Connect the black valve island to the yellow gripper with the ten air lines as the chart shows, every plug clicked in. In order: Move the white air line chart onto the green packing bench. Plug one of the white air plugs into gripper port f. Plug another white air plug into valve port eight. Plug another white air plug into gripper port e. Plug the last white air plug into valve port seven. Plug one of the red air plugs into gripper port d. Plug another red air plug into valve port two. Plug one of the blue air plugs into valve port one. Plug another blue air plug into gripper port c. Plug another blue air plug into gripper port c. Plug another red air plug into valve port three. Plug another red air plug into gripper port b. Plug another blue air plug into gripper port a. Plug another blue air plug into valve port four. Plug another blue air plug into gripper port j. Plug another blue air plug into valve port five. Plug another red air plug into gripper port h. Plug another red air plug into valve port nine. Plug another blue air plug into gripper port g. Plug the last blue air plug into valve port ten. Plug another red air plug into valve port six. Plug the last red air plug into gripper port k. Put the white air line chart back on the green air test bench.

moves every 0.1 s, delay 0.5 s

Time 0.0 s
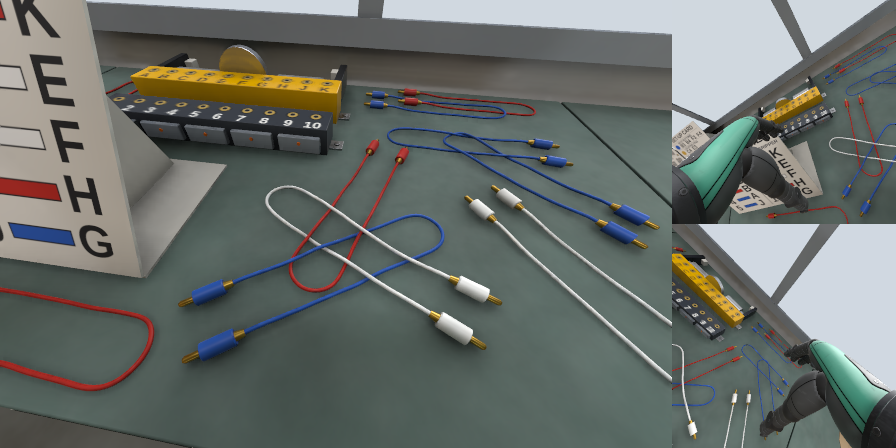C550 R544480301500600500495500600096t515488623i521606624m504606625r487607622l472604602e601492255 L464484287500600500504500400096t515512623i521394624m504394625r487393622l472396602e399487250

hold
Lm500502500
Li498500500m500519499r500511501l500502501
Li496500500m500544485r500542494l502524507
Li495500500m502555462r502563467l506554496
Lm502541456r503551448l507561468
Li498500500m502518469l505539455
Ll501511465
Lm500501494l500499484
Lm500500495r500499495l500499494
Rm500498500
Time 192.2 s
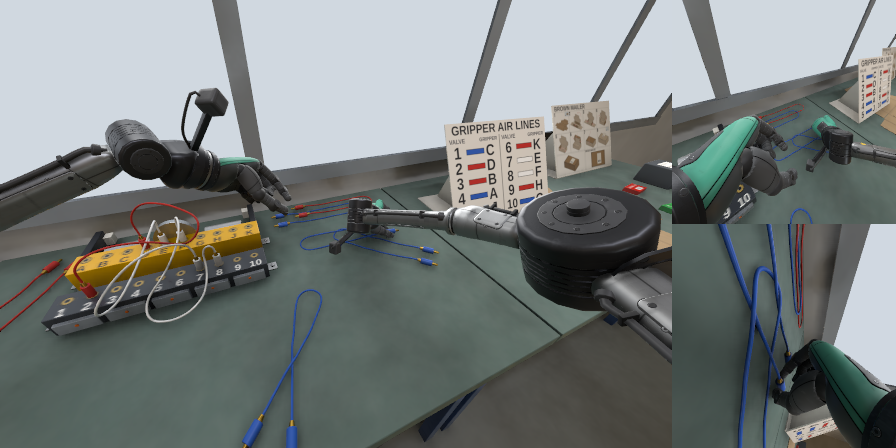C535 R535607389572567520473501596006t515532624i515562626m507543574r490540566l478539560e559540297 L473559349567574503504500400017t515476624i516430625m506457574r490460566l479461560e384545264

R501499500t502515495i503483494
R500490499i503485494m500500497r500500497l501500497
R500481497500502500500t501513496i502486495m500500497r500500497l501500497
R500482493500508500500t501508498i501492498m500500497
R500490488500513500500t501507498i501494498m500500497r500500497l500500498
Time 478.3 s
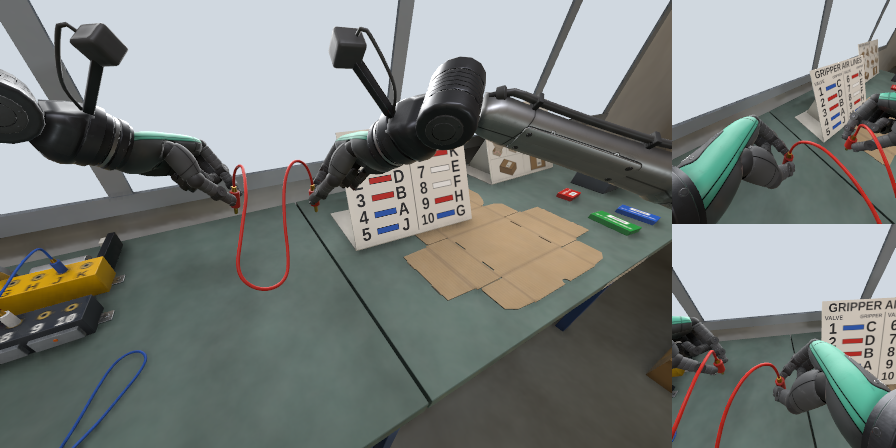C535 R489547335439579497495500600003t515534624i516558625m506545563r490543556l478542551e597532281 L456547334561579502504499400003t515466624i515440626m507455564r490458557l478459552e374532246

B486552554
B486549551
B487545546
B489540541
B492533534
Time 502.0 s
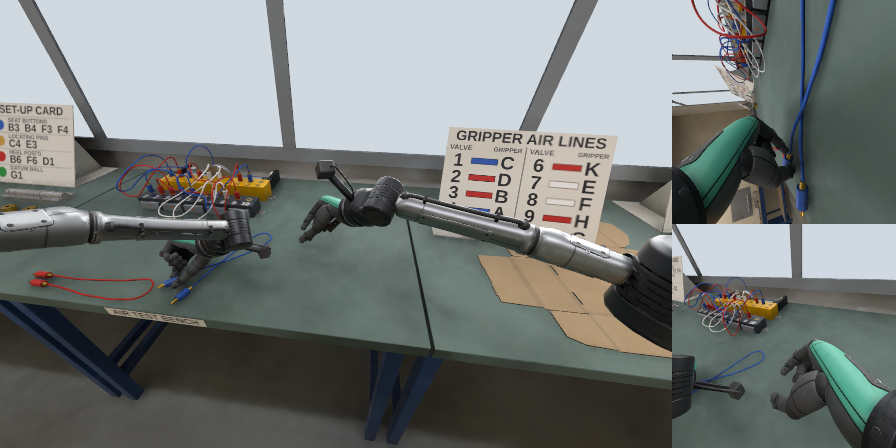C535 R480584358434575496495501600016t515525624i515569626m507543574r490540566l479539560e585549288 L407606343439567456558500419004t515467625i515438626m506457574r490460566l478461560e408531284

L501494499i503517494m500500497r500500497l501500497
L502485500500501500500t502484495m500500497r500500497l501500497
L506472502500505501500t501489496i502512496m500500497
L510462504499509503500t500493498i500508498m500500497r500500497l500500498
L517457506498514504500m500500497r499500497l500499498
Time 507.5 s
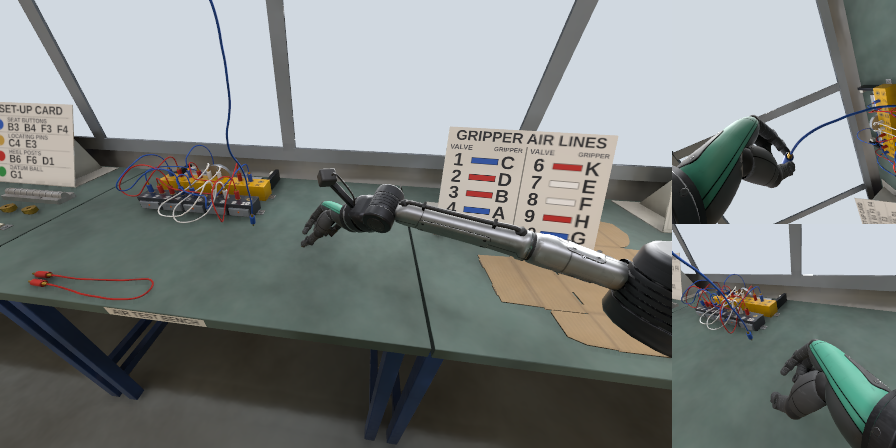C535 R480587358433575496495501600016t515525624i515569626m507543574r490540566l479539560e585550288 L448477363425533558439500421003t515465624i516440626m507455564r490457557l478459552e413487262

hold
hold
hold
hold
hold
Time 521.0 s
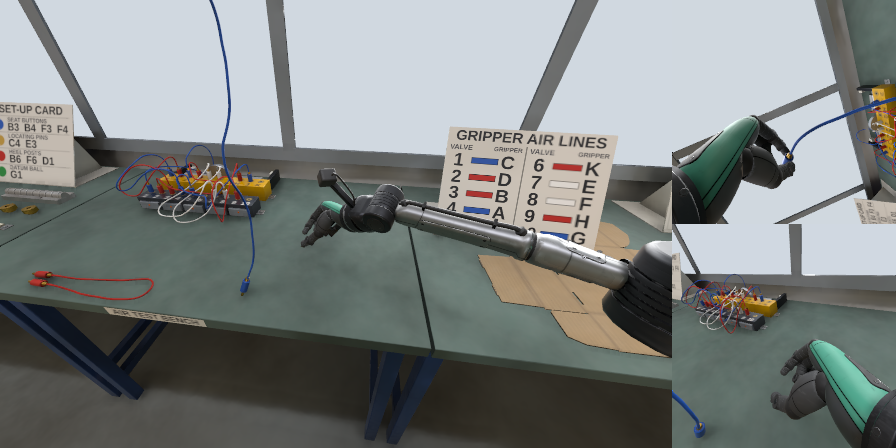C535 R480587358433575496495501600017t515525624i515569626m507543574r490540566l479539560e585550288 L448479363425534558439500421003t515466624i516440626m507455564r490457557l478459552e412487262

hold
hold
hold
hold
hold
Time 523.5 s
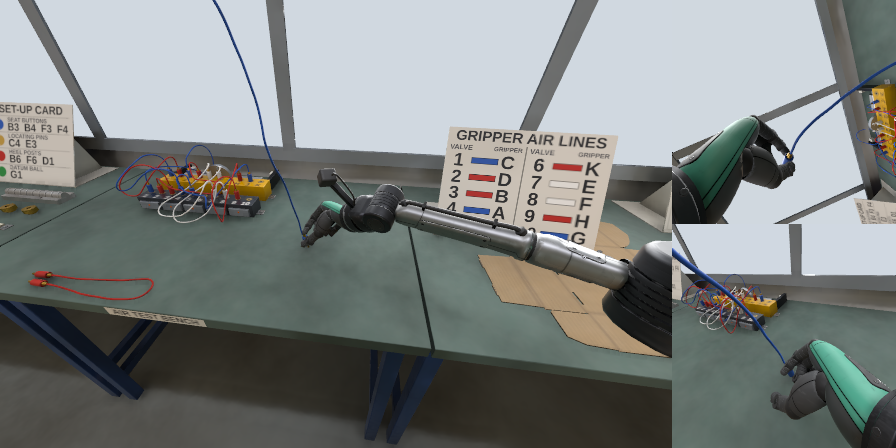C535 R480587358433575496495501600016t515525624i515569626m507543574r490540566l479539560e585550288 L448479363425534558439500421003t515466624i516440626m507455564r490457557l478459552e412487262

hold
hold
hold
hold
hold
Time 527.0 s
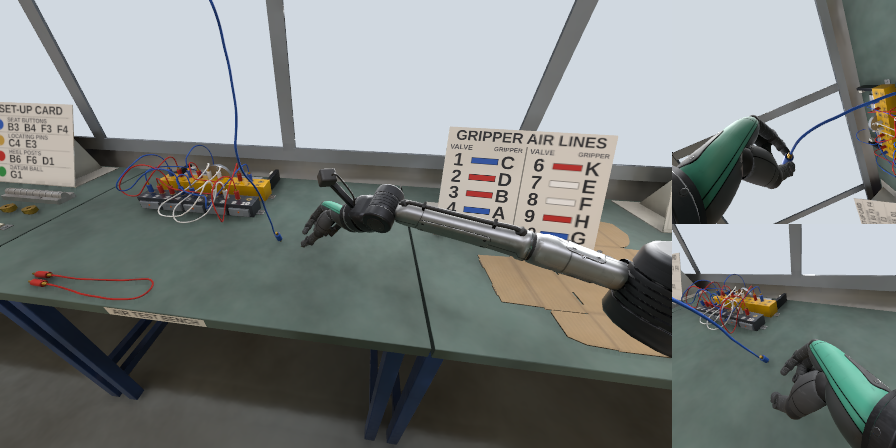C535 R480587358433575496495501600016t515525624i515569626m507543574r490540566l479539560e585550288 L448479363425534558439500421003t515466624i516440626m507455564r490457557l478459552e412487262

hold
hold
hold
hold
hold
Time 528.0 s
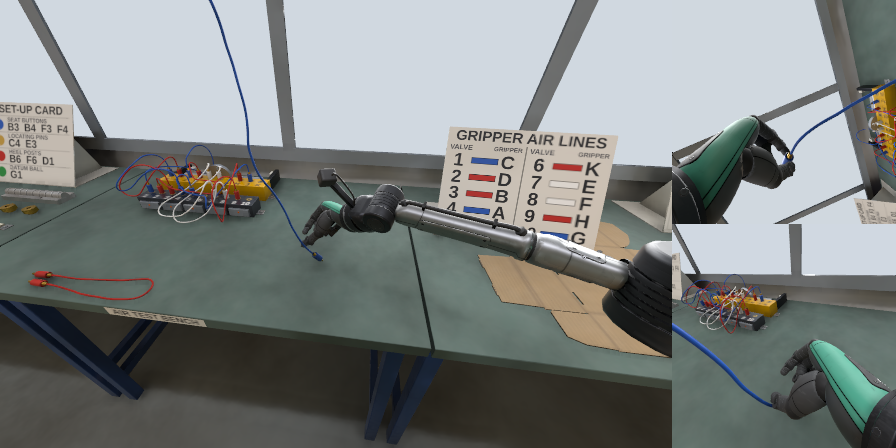C535 R480587358433575496495501600016t515525624i515569626m507543574r490540566l479539560e585550288 L448479363425534558439500421003t515466624i516441626m507455564r490457557l478459552e412487262

hold
hold
hold
hold
hold
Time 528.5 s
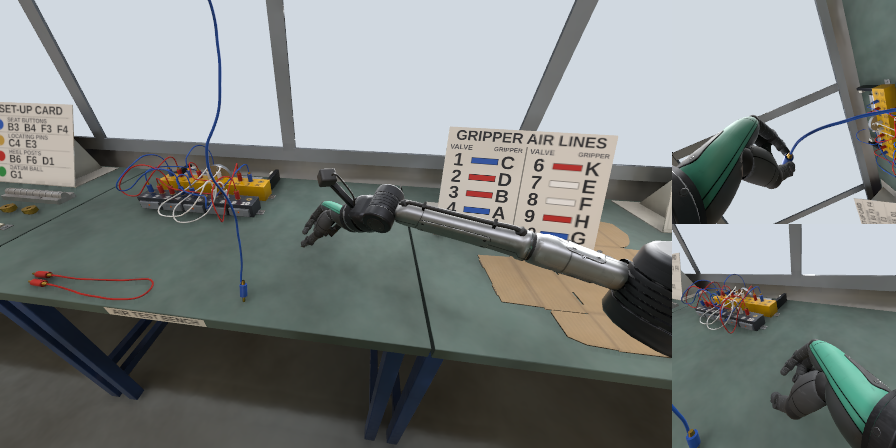C535 R480587358433575496495501600016t515525624i515569626m507543574r490540566l479539560e585550288 L448479363425534558439500421003t515466624i516441626m507455564r490457557l478459552e412487262

hold
hold
hold
hold
hold
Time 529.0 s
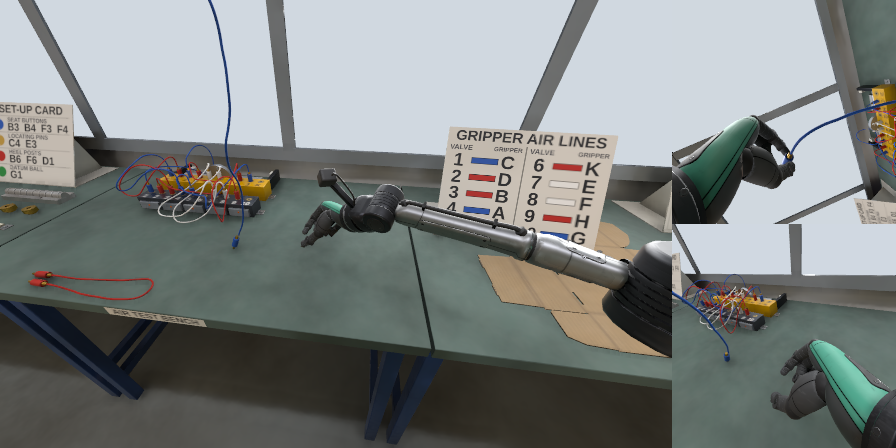C535 R480587358433575496495501600016t515525624i515569626m507543574r490540566l479539560e585550288 L448479363425534558439500421003t515466624i516441626m507455564r490457557l478459552e412487262

hold
hold
hold
hold
hold
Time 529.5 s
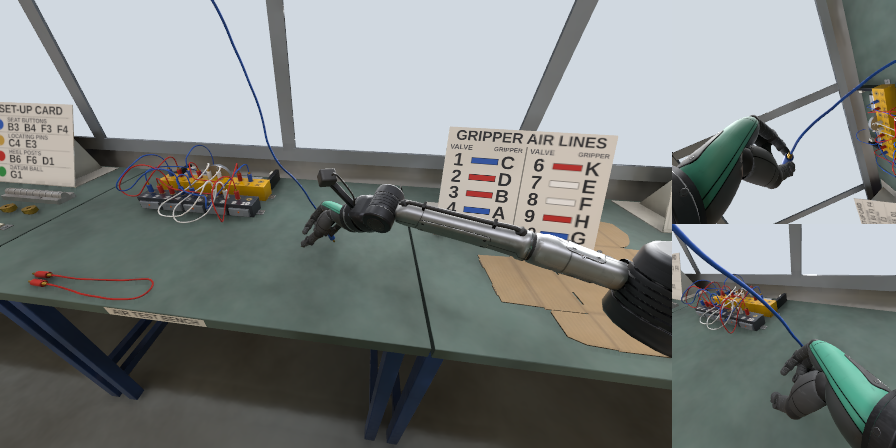C535 R480587358433575496495501600016t515525624i515569626m507543574r490540566l479539560e585550288 L448479363425534558439500421003t515466624i516440626m507455564r490457557l478459552e412487262

hold
hold
hold
hold
hold
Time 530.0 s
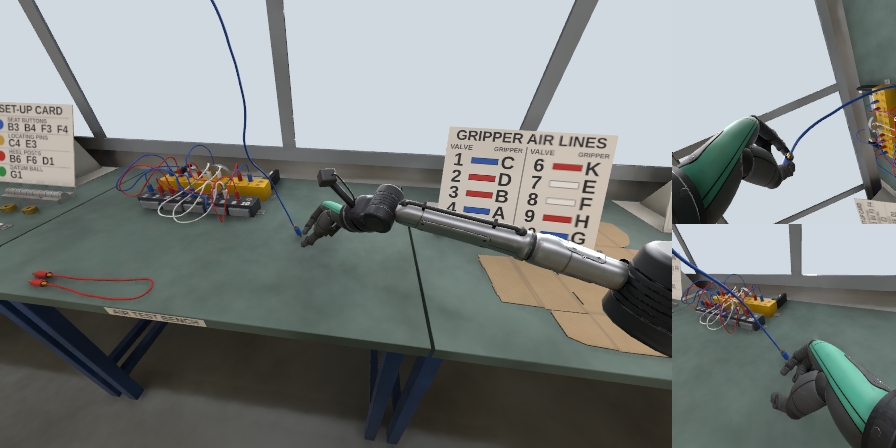C535 R480587358433575496495501600016t515525624i515569626m507543574r490540566l479539560e585550288 L448479363425534558439500421003t515466624i516441626m507455564r490457557l478459552e412487262

hold
hold
hold
hold
hold
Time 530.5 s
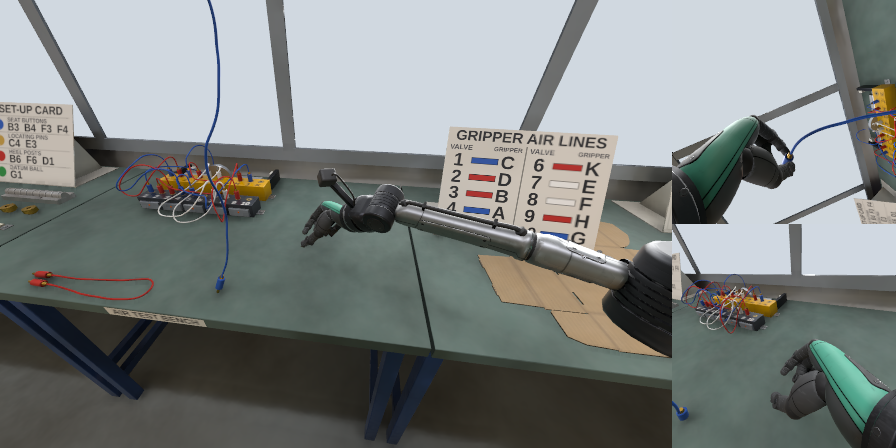C535 R480587358433575496495501600016t515525624i515569626m507543574r490540566l479539560e585550288 L448479363425534558439500421003t515466624i516441626m507455564r490457557l478459552e412487262

hold
hold
hold
hold
hold
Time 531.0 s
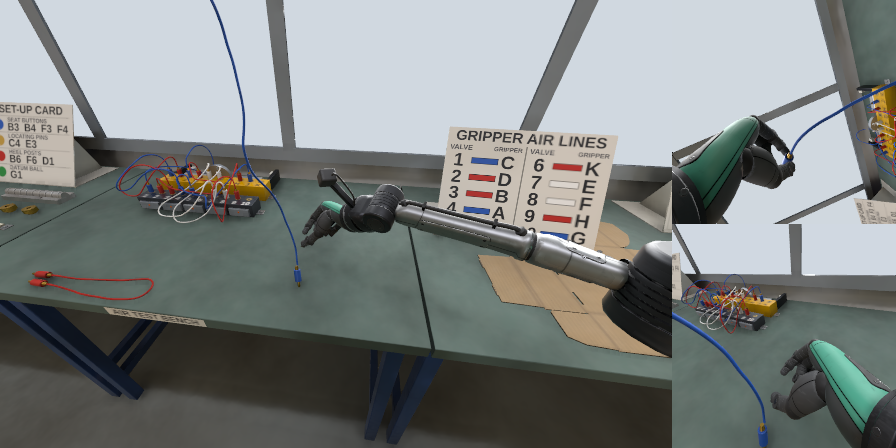C535 R480587358433575496495501600016t515525624i515569626m507543574r490540566l479539560e585550288 L448479363425534558439500421003t515466624i516441626m507455564r490457557l478459552e412487262

hold
hold
hold
hold
hold
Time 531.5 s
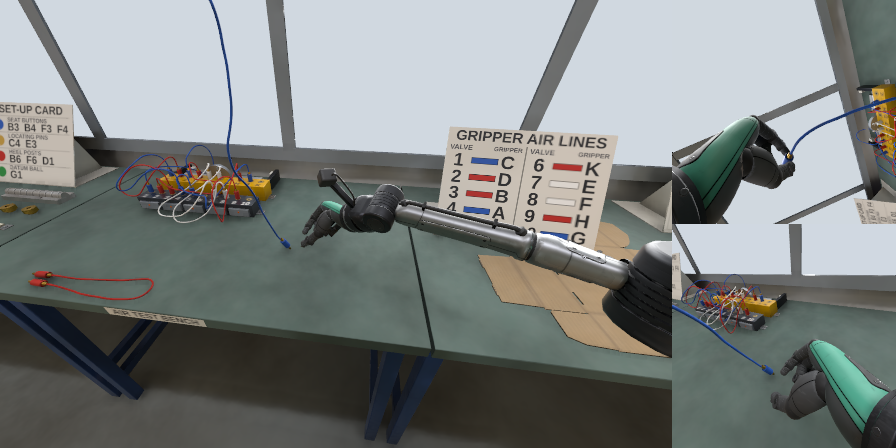C535 R480587358433575496495501600016t515525624i515569626m507543574r490540566l479539560e585550288 L448479363425534558439500421003t515466624i516441626m507455564r490457557l478459552e412487262

hold
hold
hold
hold
hold
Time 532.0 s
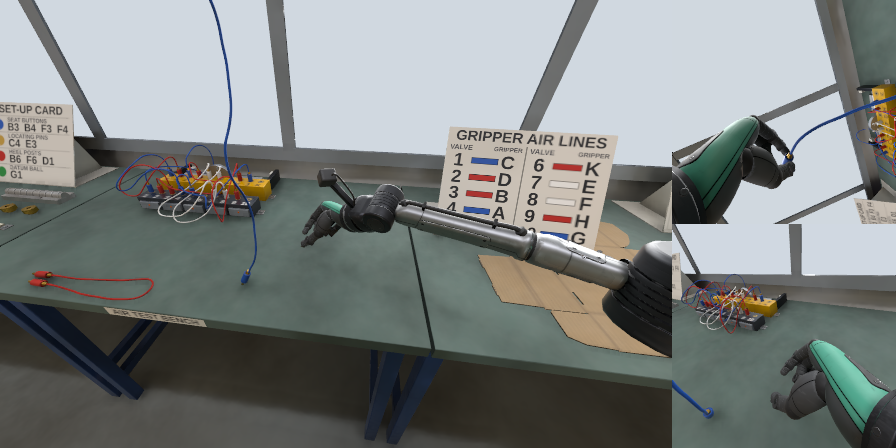C535 R480587358433575496495501600016t515525624i515569626m507543574r490540566l479539560e585550288 L448479363425534558439500421003t515466624i516441626m507455564r490457557l478459552e412487262

hold
hold
hold
hold
hold
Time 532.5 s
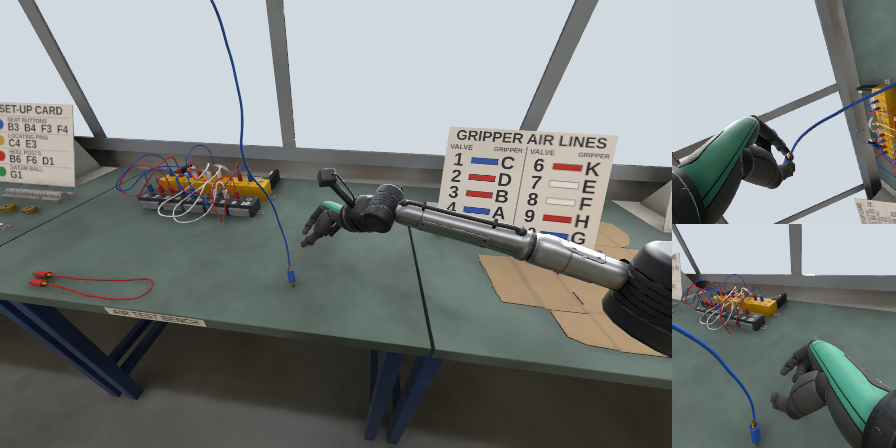C535 R480587358433575496495501600016t515525624i515569626m507543574r490540566l479539560e585550288 L448479363425534558439500421003t515466624i516441626m507455564r490457557l478459552e412487262

hold
hold
hold
hold
hold
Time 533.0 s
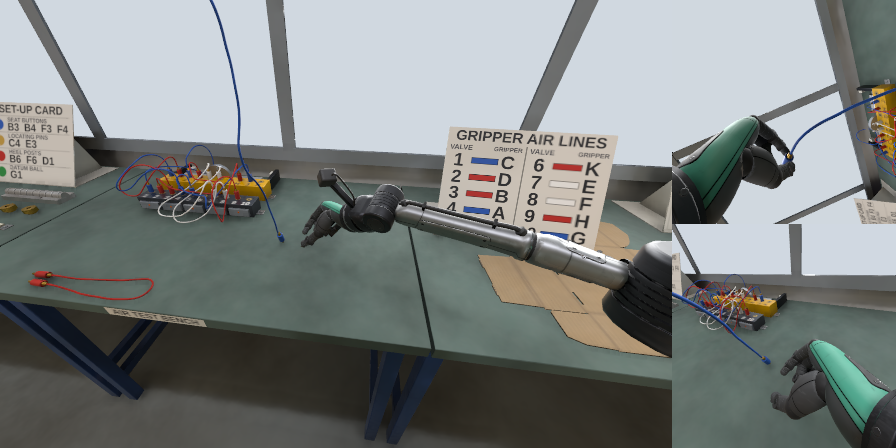C535 R480587358433575496495501600016t515525624i515569626m507543574r490540566l479539560e585550288 L448479363425534558439500421003t515466624i516441626m507455564r490457557l478459552e412487262

hold
hold
hold
hold
hold
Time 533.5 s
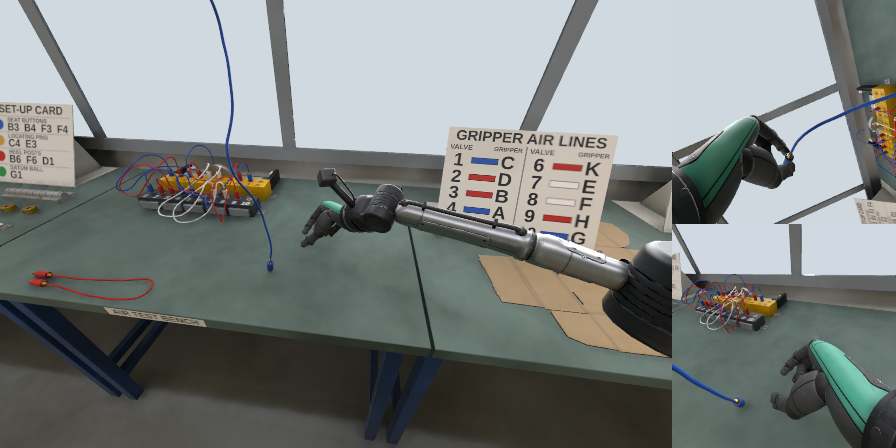C535 R480587358433575496495501600016t515525624i515569626m507543574r490540566l479539560e585550288 L448479363425534558439500421003t515466624i516441626m507455564r490457557l478459552e412487262

hold
hold
hold
hold
hold
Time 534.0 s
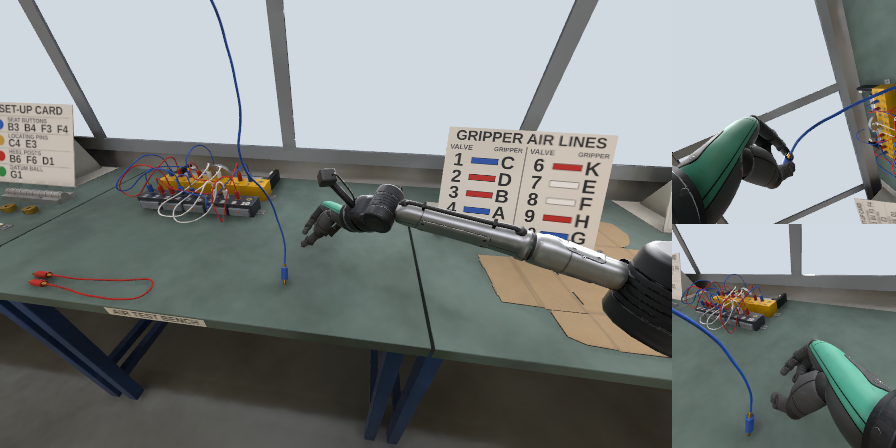C535 R480587358433575496495501600016t515525624i515569626m507543574r490540566l479539560e585550288 L448479363425534558439500421003t515466624i516441626m507455564r490457557l478459552e412487262

hold
hold
hold
hold
hold
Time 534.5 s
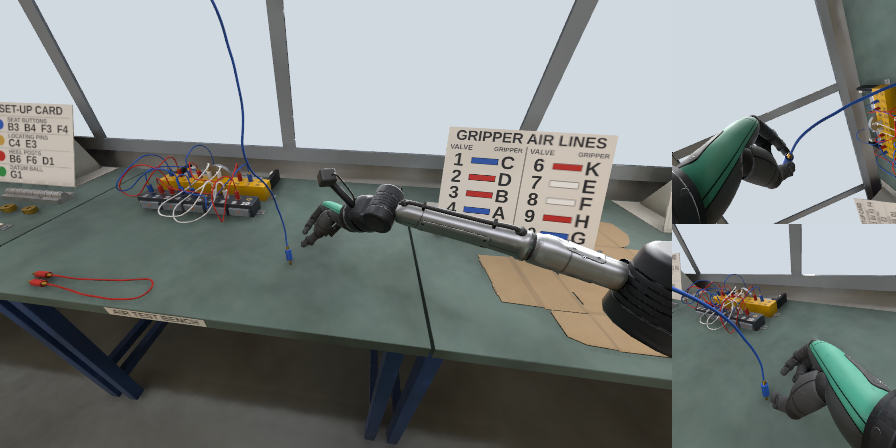C535 R480587358433575496495501600016t515525624i515569626m507543574r490540566l479539560e585550288 L448479363425534558439500421003t515466624i516441626m507455564r490457557l478459552e412487262

hold
hold
hold
hold
hold
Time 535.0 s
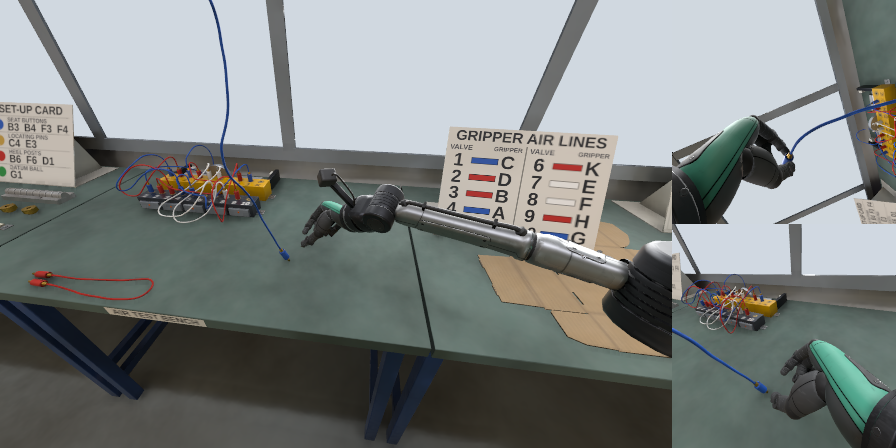C535 R480587358433575496495501600016t515525624i515569626m507543574r490540566l479539560e585550288 L448479363425534558439500421003t515466624i516441626m507455564r490457557l478459552e412487262

hold
hold
L500501500
L500503500
L500505500
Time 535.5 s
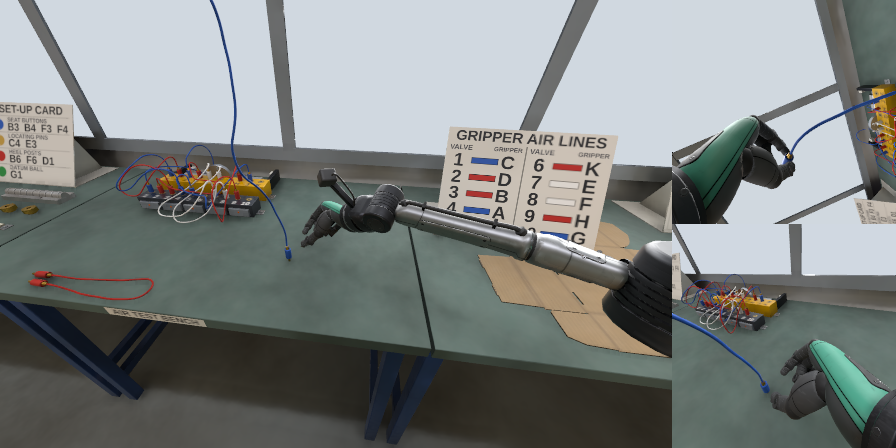C535 R480587358433575496495501600016t515525624i515569626m507543574r490540566l479539560e585550288 L448479363425534558439500421003t515466624i516441626m507455564r490457557l478459552e412487262

L500504500
L500502499
L501501499
hold
hold
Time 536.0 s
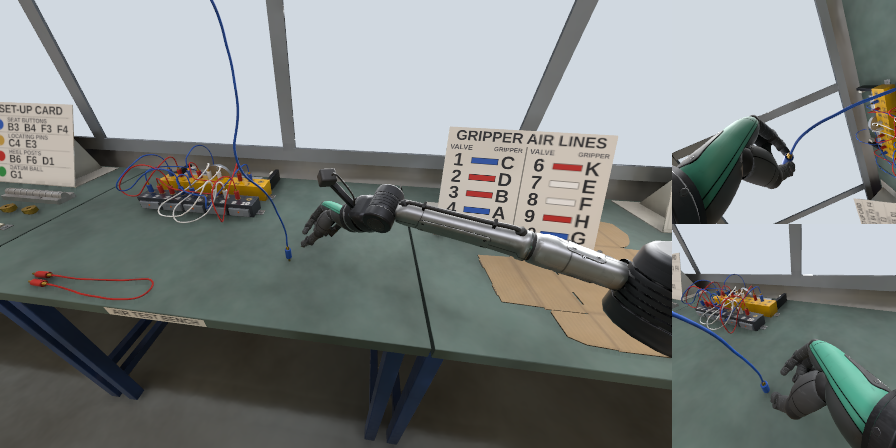C535 R480587358433575496495501600016t515525624i515569626m507543574r490540566l479539560e585550288 L447480363425534558439500421003t515466624i516441626m507455564r490457557l478459552e411488262

hold
hold
hold
Lt502492498
hold
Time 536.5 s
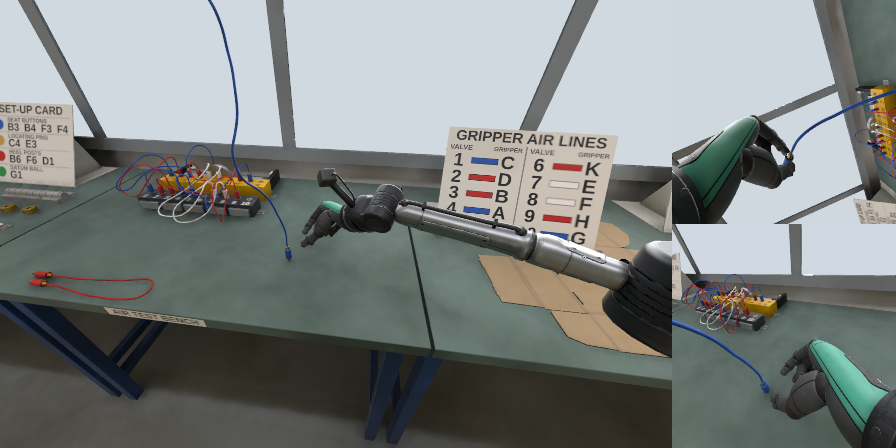C535 R480587358433575496495501600016t515525624i515569626m507543574r490540566l479539560e585550288 L448481363425533558439500421003t515466624i516441626m507455564r490457557l478459552e411488262

hold
hold
hold
hold
hold
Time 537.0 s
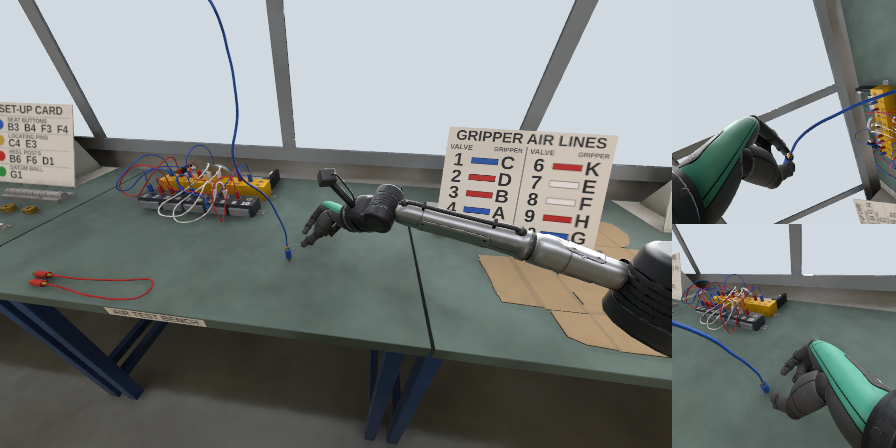C535 R480587358433575496495501600016t515525624i515569626m507543574r490540566l479539560e585550288 L448481363425534558439500421003t516466624i516441626m507455564r490457557l478459552e411488262

R498510502501500500500t500497500i500503500
R497521503
R493527504501499499500
R489525504 Lt500492498
R483516501501500499500e484506505
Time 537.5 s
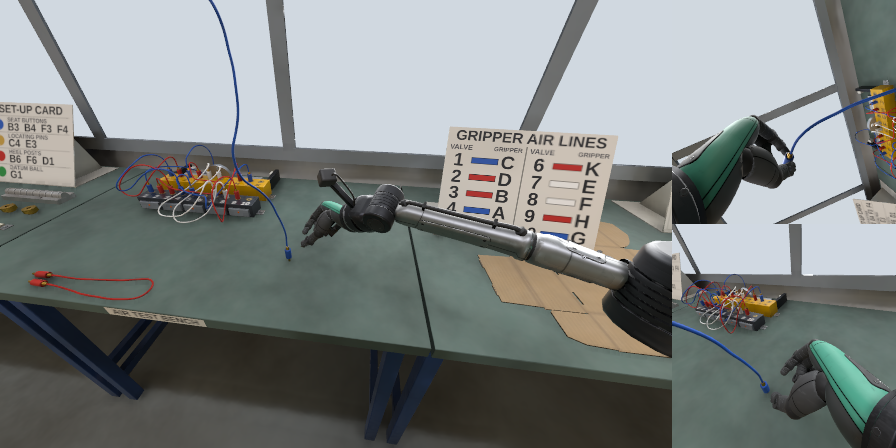C535 R480587358433575496495501600016t515525624i515569626m507543574r490540566l479539560e585550288 L448481363425534558439500421003t516466624i516441626m507455564r490457557l478459552e411488262

R480507499e483502506
R481501499
R485501499
R492500500
L500499500
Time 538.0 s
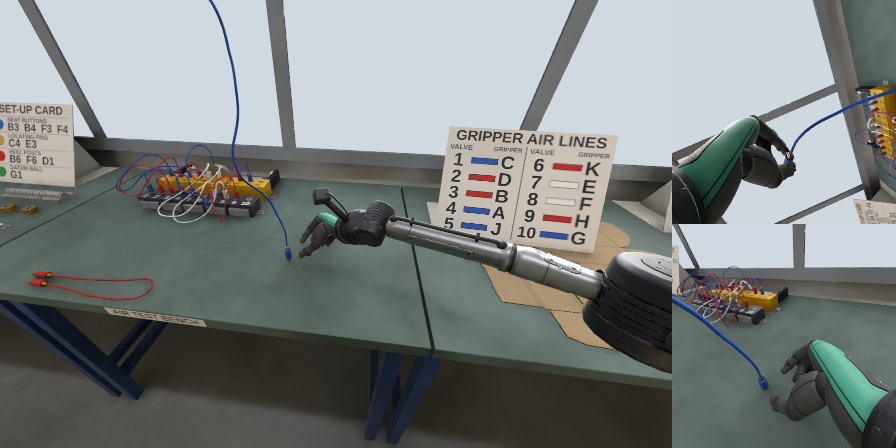C535 R476598360434575496494500600021t515522624i515572626m507543574r490540566l479539560e579556289 L448481363425534558439500421003t516466624i516441626m507455564r490457557l478459552e411488262

hold
hold
hold
hold
hold
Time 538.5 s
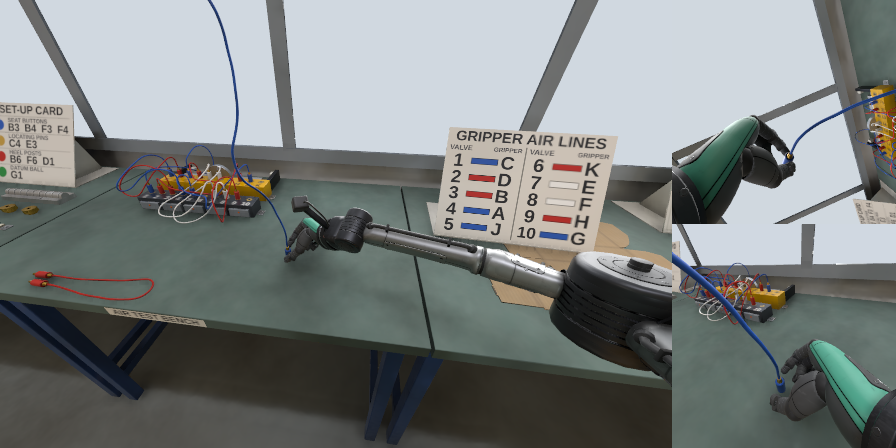C535 R469599360435576497494499600021t515522624i515572626m507543574r490540566l479539560e574556291 L448481364425534558439500421003t516466624i516441626m507455564r490457557l478459552e411488262

Rt500504500i500495500
R501500501500500501500t500505500i500494500
Ri500494500
Rt500504500i500494500
Rt500503500i500494500
Rt500503501i501494500
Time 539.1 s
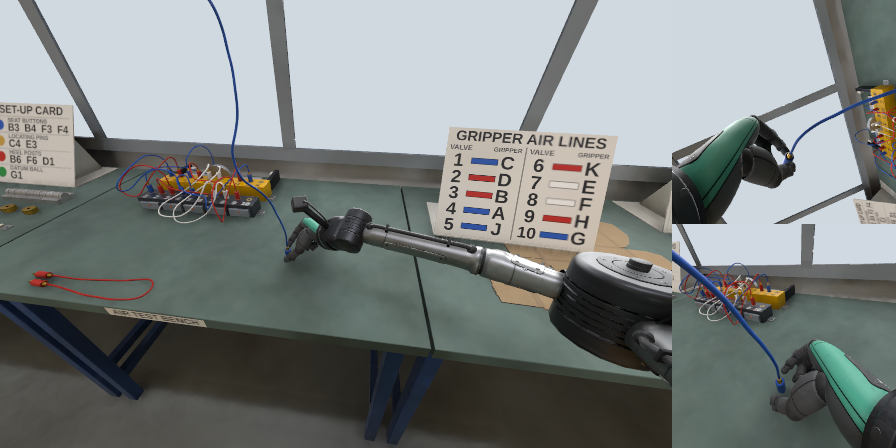C535 R469599360435576497494499600020t515522624i515571626m507543574r490540566l479539560e574557291 L448481364425534558439500421003t516466624i516441626m507455564r490457557l478459552e411488262

Rt500503500i501494500
Rt500504500i501494500
Rt500506500i501494500
Rt500501500i500498499
Rt501506498i501492497m500500499r500500499l500500499
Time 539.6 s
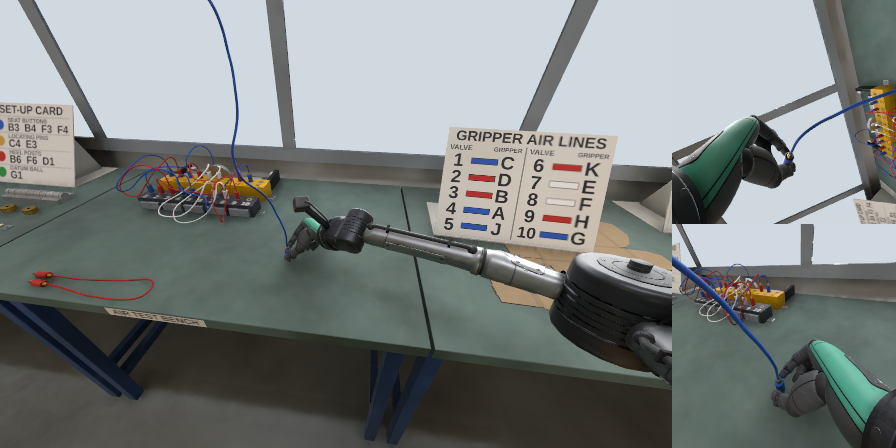C535 R469599360434575497494499600010t515528624i515562626m507543574r490540566l479539560e574557291 L448481364425534558439500421003t516466624i516441626m507455564r490457557l478459552e411488262

Rt501512496i502487495m500500497r500500497l500500497
Rt502517495i503484494l501500497
Rm500500497r500500497
Ri502484494m500500497r500500497l501501497 Lt499491498
Rm500500497
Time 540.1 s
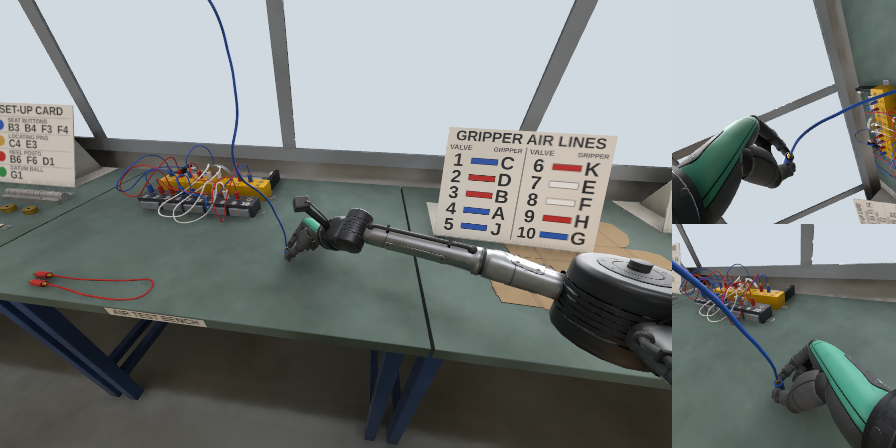C535 R469599360434575497494499600005t515530625i516557626m507543574r490540566l479539560e574557291 L448481364425534558439500421003t516466624i516441626m507455564r490457557l478459552e411488262

Rm500500497r500500497l500500498
Rt502516495m500500497r499500497l500500498
hold
Rm500500497r500501498l500501498
hold
